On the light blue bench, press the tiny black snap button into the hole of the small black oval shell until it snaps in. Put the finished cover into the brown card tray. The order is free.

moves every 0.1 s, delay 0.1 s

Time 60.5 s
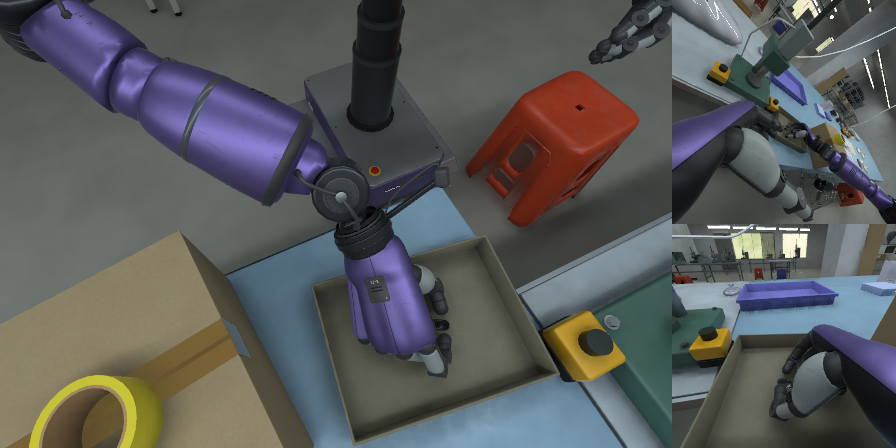C564 R544665274558582498497500400014t529553696i530612697m511576627r483570614l462570602e397564363 L600586395406517470466465587168t526518716i537318718m507317719r478316713l451319680e712625537

R499468502e507483495
R499461503t500496500i499503500l501499501
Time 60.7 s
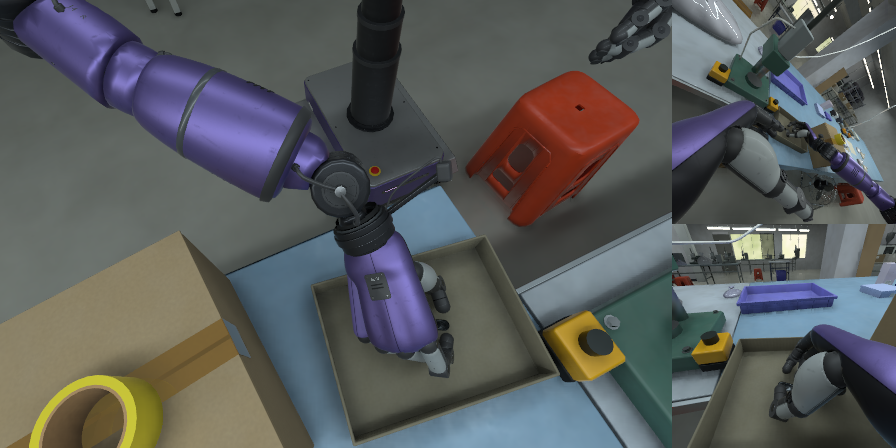C564 R544660275558582497496499400016t529553696i530612698m511576630r482570615l462570603e396561363 L600586395406517470466465587168t526518716i537318718m507317719r478316713l451319680e712625537

R496459508t499491504i497511508l501499501
R493461515t498488510i498507507
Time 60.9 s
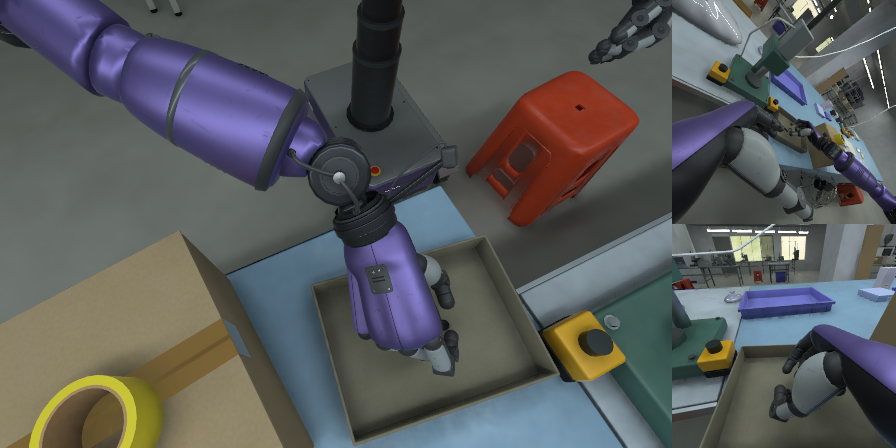C564 R543651275558582497496499400019t529551696i529614698m511577630r482570615l463569603e393556364 L600586395406516470466465587168t526518716i537318718m507317719r478316713l451319680e712625538

R489464522t494490510i498504506e493484503
R487468528t495490508i499504504e487483506
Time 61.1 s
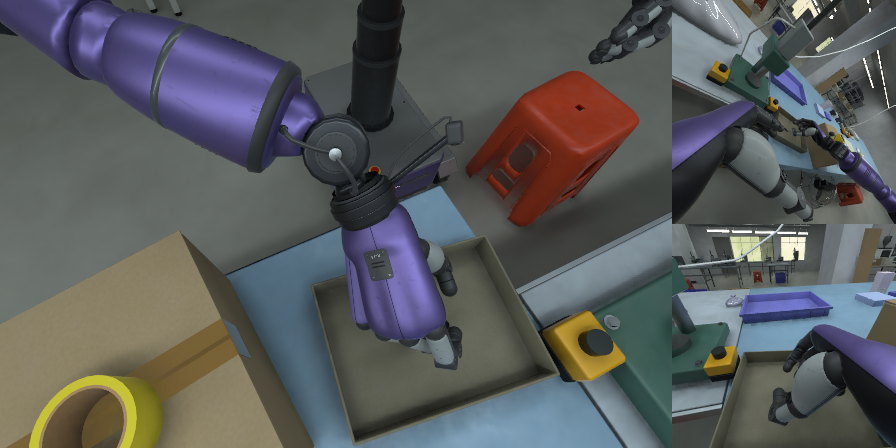C564 R542643278558582496495499400031t527542703i528621705m511577630r482570615l463569604e389553366 L600586395406516470466465587168t526518716i537318718m507317719r478316713l451319680e712625538

R486472530t496497502
R487477528t500498500
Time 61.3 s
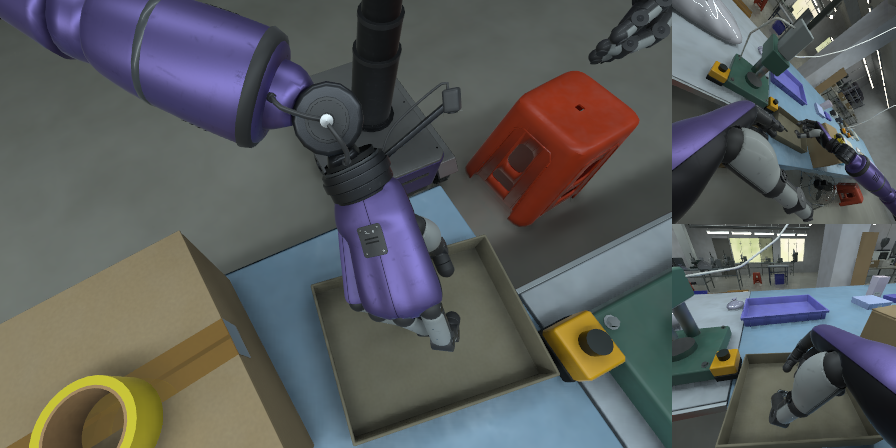C564 R539636285558582496495498400037t524537708i527624707m511577630r482570615l463569604e384550369 L600586395406516470466465587168t526518716i537318718m507317719r478316713l451319680e712626537

R490484521t501499499
R494491514t503501498
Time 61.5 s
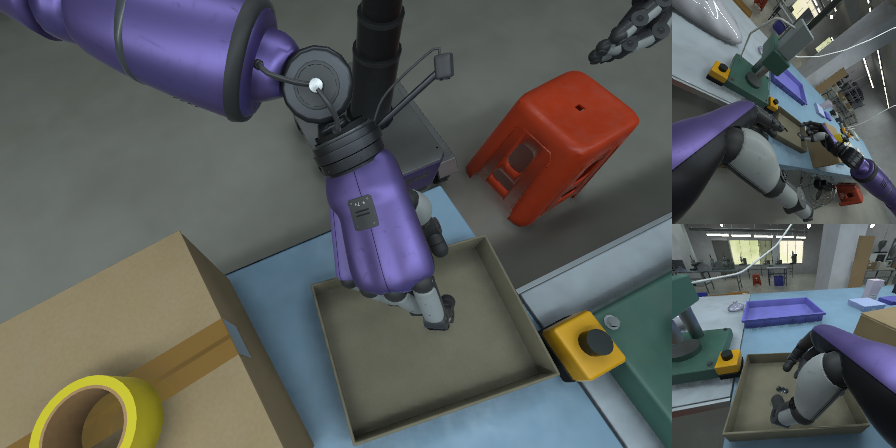C564 R536631290558582495495498400038t524537707i527625708m511577630r482570615l463569604e380549371 L600586395406516470466465587168t526518716i537318718m507317719r478316713l451319680e712626537

R498496507t502502499
hold
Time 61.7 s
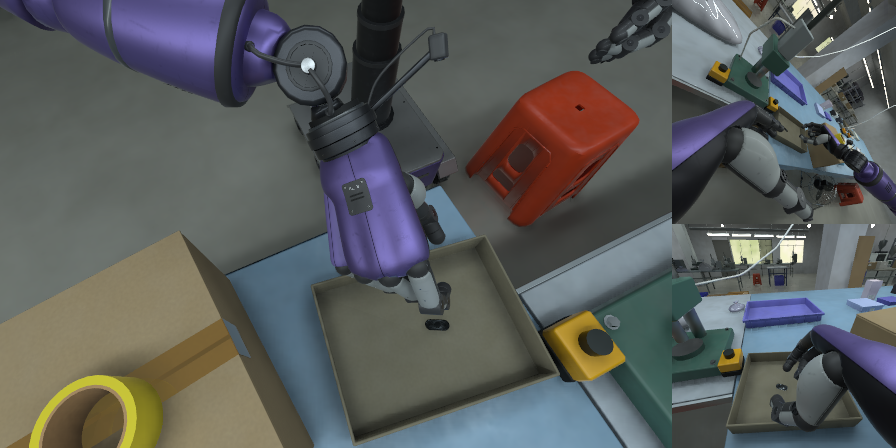C564 R535629292558582496495498400038t526537706i527625708m511577630r482570615l463569604e379549372 L600586395406517470466465587168t526518716i537318718m507317719r478316713l451319680e712626537

R499499501
hold
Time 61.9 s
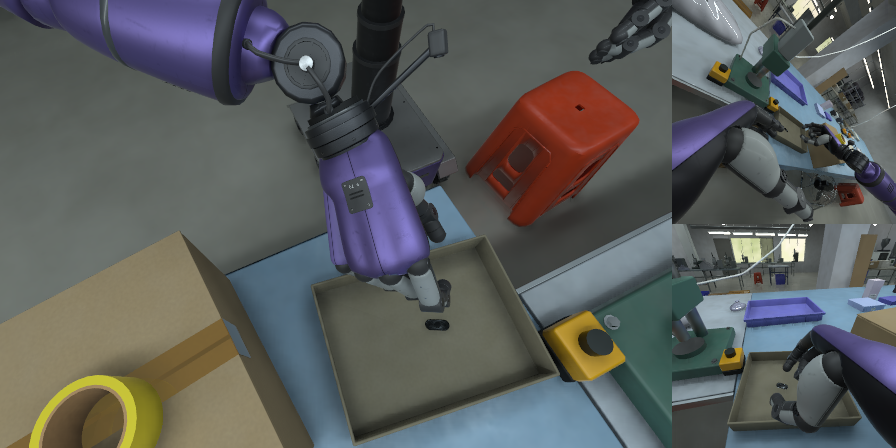C564 R535629293557582497496499400036t526539706i527625708m511577630r482570615l463569604e379548372 L600586395406517470466465587168t526518716i537318718m507317719r478316713l451319680e712626537

hold
hold
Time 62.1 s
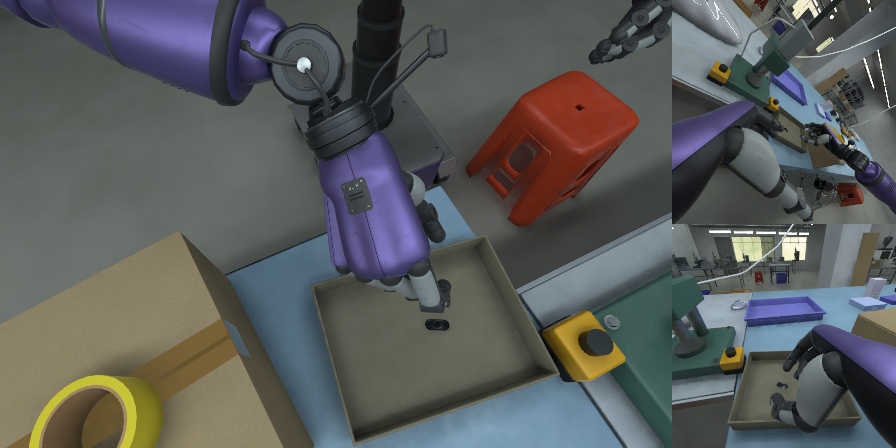C564 R535629293557582498497500400036t526539706i527625708m511577630r482570615l463569604e379548372 L600586395406517470466465587168t526518716i537318718m507317719r478316713l451319680e712626537

hold
hold
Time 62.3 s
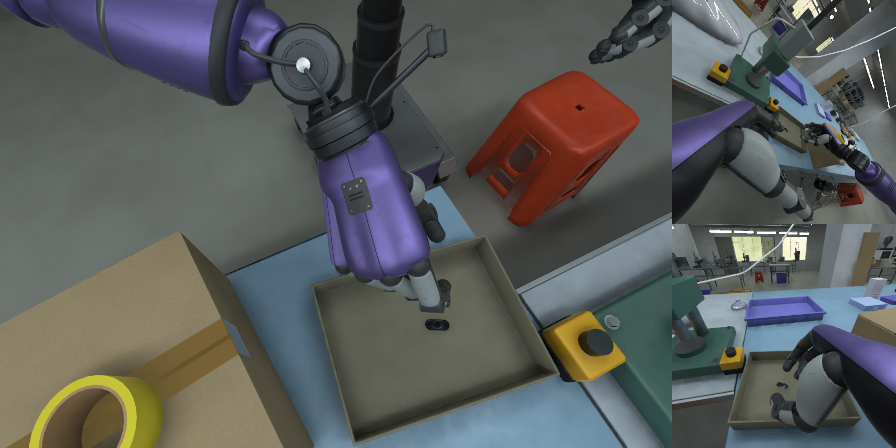C564 R535629293557582498497500400036t526539706i527625708m511577630r482570615l463569604e379548372 L600586395406517470466465587168t526518716i537318718m507317719r478316713l451319680e712626537

hold
hold
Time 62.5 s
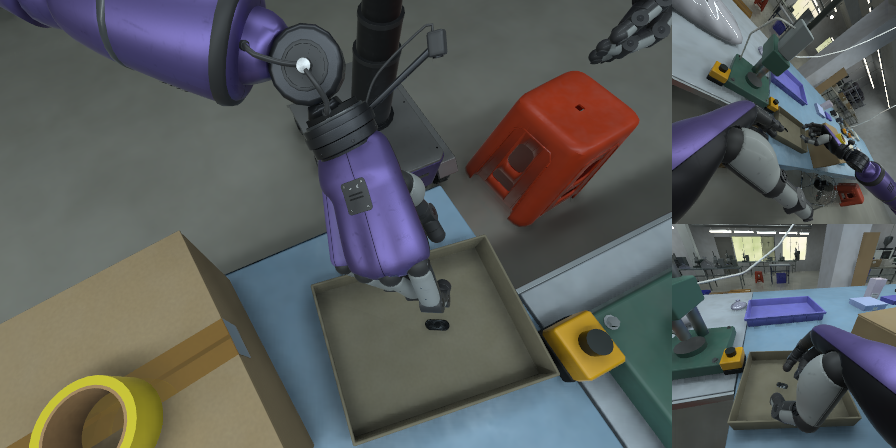C564 R535629293557582498497500400036t526539706i527625708m511577630r482570615l463569604e379548372 L600586395406517470466465587168t526518716i537318718m507317719r478316713l451319680e712626537

hold
hold
